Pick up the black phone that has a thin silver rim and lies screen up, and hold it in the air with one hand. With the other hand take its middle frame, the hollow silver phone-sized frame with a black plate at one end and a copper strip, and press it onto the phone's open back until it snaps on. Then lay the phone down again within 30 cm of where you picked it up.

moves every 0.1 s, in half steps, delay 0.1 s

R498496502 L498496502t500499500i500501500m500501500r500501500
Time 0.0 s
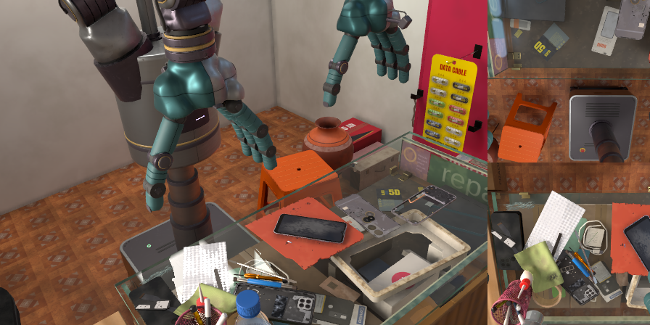C531 R468615433499600500581500558202t500381732i537616735m500616735r463616735e400475506 L563615528500600500419500442202t500620732i537383734m500383734r463383734e522464611

R503502505500504500500t500506500i500494500m500494500r500494500 L501502496t500494500i500506500m500506500r500506500
R513510510500508500500t500511500i500489500m500489500r500489500 L506510487t500488500i500512500m500512500r500512500
R532524519500516500500t500511500i500489500m500489500r500489500 L516524470t500489500i500512500m500512500r500512500
R551538528500526500500t500509499i500489499m500489499r500489499 L527540451t500490500i500511500m500511500r500511500
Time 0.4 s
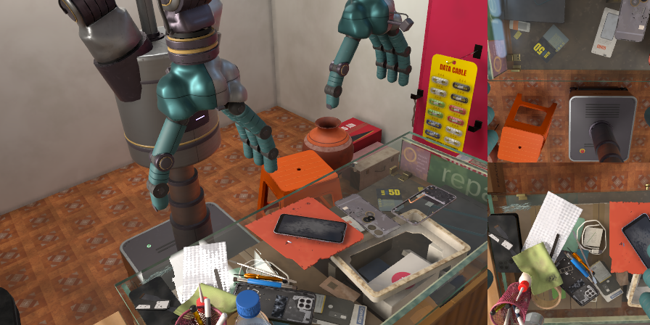C531 R470617434499600501584500555190t500389732i537608735m500608735r463608735e402476505 L564616526500600500419500442190t500611732i537393735m500393735r463393735e523465609

R569554536500536500500t500507499i500489499m500489499r500489499 L536558432t500493500i500511500m500511500r500511500
R584566545500544498500t500506500i500489500m500489500r500489500 L544570418t500494500i500511500m500511500r500511500
R592572550498548498500t500507500i500495500m500495500r500495500 L549576410t500494500i500504500m500504500r500504500
R593574552498548500500t500508500i500496500m500496500r500496500 L550578406t500493500i500504500m500504500r500504500
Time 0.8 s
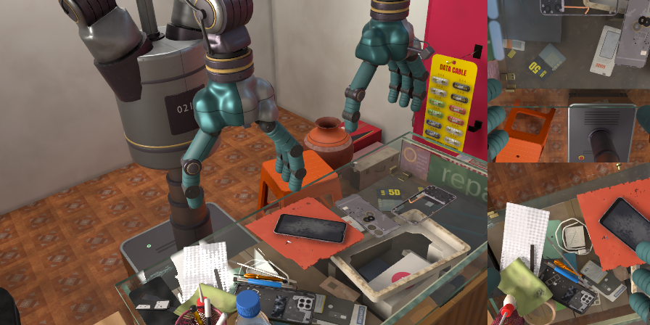C531 R486630442500600501596500528169t500397732i537594734m500594734r463594734e414481506 L573629511499600502419500442168t500602733i537406735m500406735r463406735e529478595

R593574554498548500500t500501500i500499500m500499500r500499500 L548580408t500499500i500500499m500500499r500500499
R593574552498548498500t500503501i500494500m500494500r500494500 L548580406t500497501i500505500m500505500r500505500e529624423
R588574549498546498500t500500499i500499500m500499500r500499500 L545580410t500500499i500501500m500501500r500501500e523628429
R580574544500542498500t500502500i500499500m500499500r500499500 L544580420t500498499i500502500m500502500r500502500
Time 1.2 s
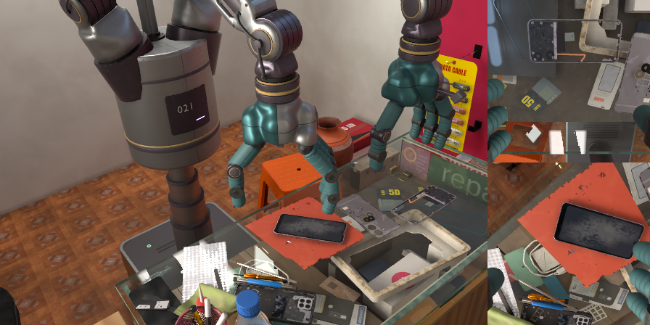C531 R508649453499600500599501486159t500402733i537590734m500590734r463590734e438493510 L584649489498600503419500442160t500598733i537409735m500409735r463409735e536509573

R564570536499532496500t500511501i500496501m500496501r500496501 L534572434t500489501i500505501m500505501r500505501
R543560524499522496500t500503500i500501500m500501500r500501500 L523562453t500497500i500499500m500499500r500499500
R522542515499512496500 L512544473
R507526507 L504528488t500502499
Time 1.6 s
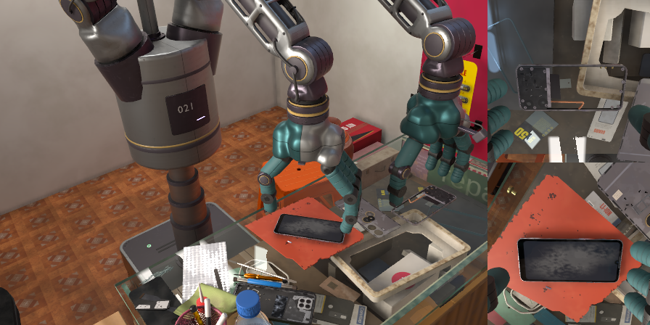C531 R519663459499600500594501467154t500407733i537590735m500590735r463590735e450504513 L590663478498600502419500442155t500593733i537410735m500410735r463410735e537530564

R498512502 L499512496i500499500m500499500r500499500
hold
R496498499
L498494502
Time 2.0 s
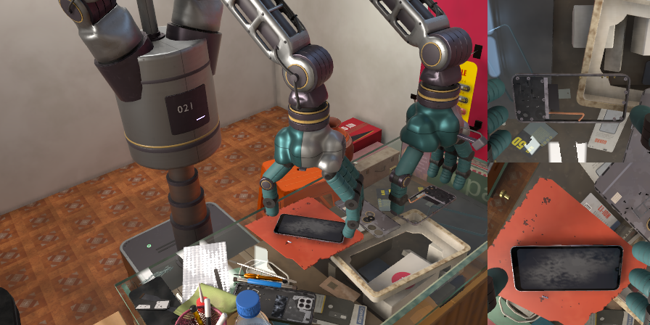C531 R519665459500600500595500468157t500406732i537591735m500591735r463591735e450505513 L591665477500600500419500442157t500594732i537409735m500409735r463409735e537530564

hold
hold
hold
R496492501 L495492503
L493492503
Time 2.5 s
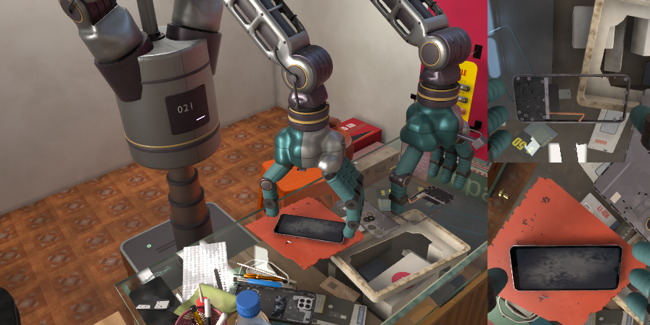C531 R519665459500600500595500468157t500406732i537591735m500591735r463591735e450504512 L591665477500600500419500442157t500594732i537409735m500409735r463409735e537529564

R496494501
hold
hold
R498500498t500501500i500498500m500498500r500498500 L502498498t500498500i500501500m500501500r500501500
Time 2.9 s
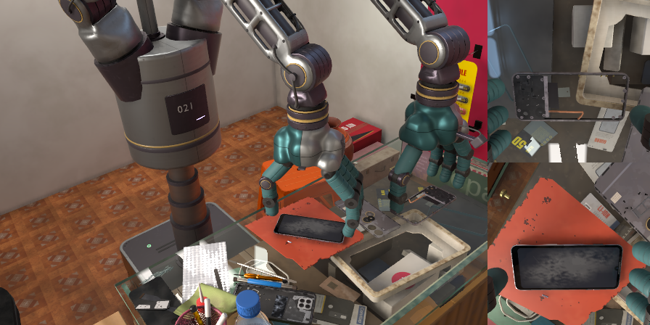C531 R519664459500600500595500468157t500406732i537591735m500591735r463591735e450504512 L590665477501600500419501442157t500594732i537409735m500409735r463409735e537529564

R498506498t500507500i500495500m500495500r500495500 L507500495t500494500i500507500m500507500r500507500
R499514496t500510500 L507506493500500502500i500510500m500510500r500510500
R499518496t500504500i500495500m500495500r500495500 L505514495t500496500i500505500m500505500r500505500
R498516498t500501500i500495500m500495500r500495500 L505516497i500504500m500504500r500504500
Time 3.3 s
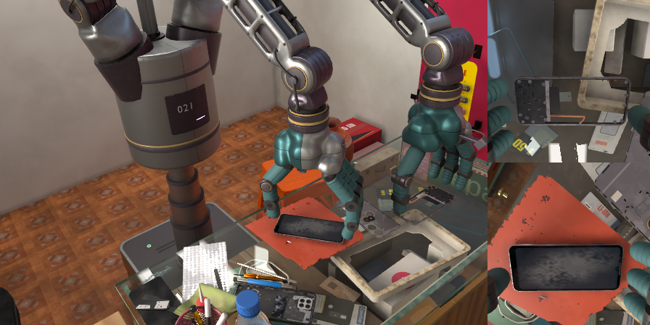C531 R519667458500600500595500468146t500413732i537587734m500587734r463587734e451507511 L592666476499600500419500442145t500589732i537416735m500416735r463416735e537534563

R498510502t500499500i500495500m500495500r500495500 L498512500t500499500i500502500m500502500r500502500
R498504502t500501499 L496504501t500497500
R498502502t500503499 L495500503t500495500
Rt500500499 L496500501i500503500m500503500r500503500
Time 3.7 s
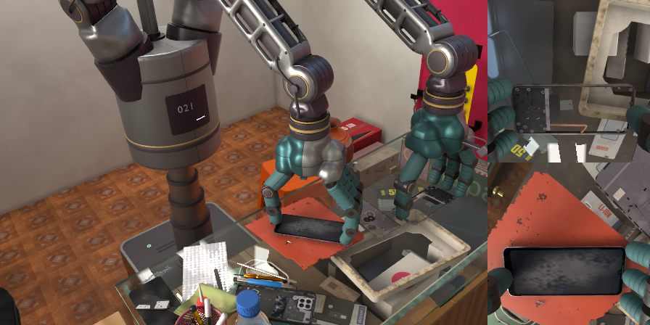C531 R519669458500600500595500468141t500413732i537582734m500582734r463582734e451509511 L593669476499600500419500442142t500588732i537418735m500418735r463418735e537536562

Rt500504500i500497500m500497500r500497500 Lt500488500i500507500m500507500r500507500
Rt500509501i500495500m500495500r500495500 Lt500481500i500511500m500511500r500511500
Rt500512501i500494500m500494500r500494500 Lt500484500i500508500m500508500r500508500
Rt500503500i500498500m500497500r500498500 Lt500489500i500507500m500507500r500506500
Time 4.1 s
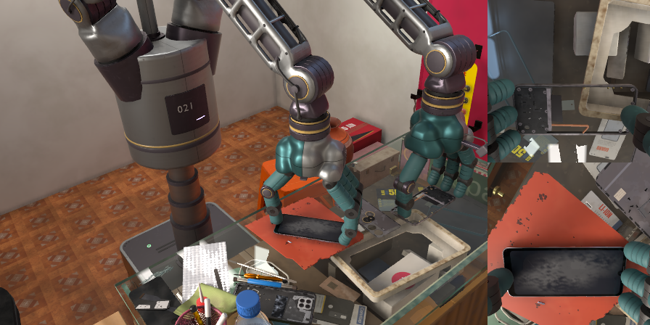C531 R519670458500600500595500468135t500416732i537579734m500579734r463579734e451509511 L593669475500600500419500442129t500580732i537423734m500422734r463424734e537536562

Rt500503500i500495500m500495500r500495500 Lt500489500i500505500m500506500r500505500
Ri500495500m500495500r500495500 L497500504r500506500
Rt500503500i500495500m500495500r500495500
R496498501t500505500i500495500m500495500r500495500 L498498502
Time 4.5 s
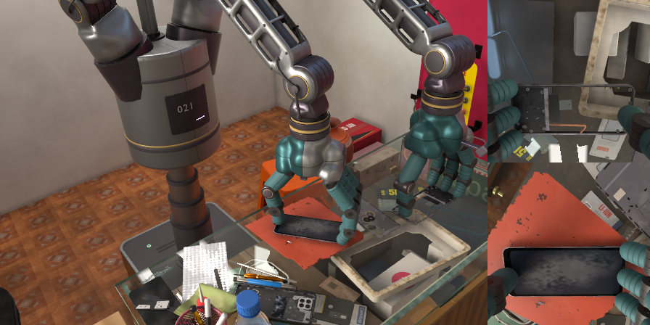C531 R519669458500600500595500468127t500419732i537574734m500574734r463574734e451509511 L593669475500600501419501442125t500578732i537425734m500425734r463425734e537536562

R496498501t500506500i500499500m500499500r500499500 Li500505501m500505501
hold
Rt500503500i500498500m500498500r500498500
Rt500509500i500494500m500494500r500494500
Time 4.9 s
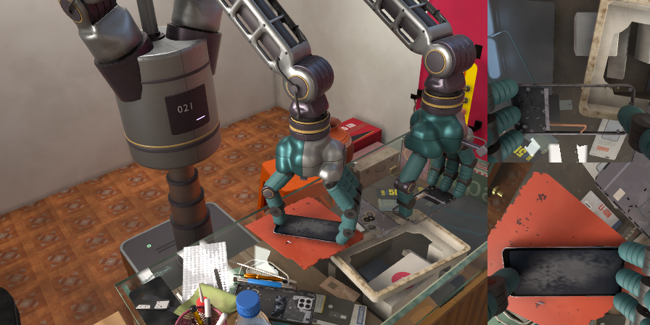C531 R519669458500600500595500468124t500421732i537574734m500574734r463573734e451509511 L593669475500600500419501442125t500578732i537425735m500425735r463425734e537536562

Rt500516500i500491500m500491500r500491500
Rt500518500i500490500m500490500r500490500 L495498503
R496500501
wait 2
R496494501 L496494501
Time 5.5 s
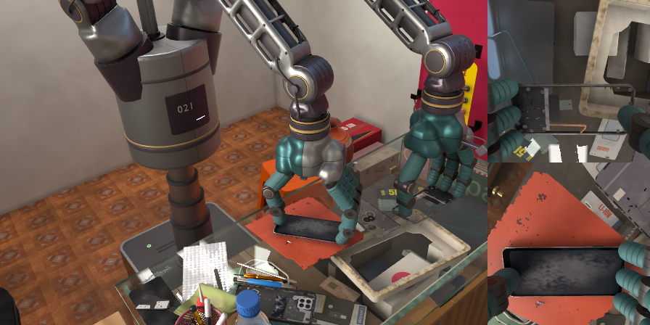C531 R519669458500600500595500468124t500421732i537574734m500574734r463573734e451509511 L593669476500600500419500442125t500578732i537425735m500425735r463425734e537535562

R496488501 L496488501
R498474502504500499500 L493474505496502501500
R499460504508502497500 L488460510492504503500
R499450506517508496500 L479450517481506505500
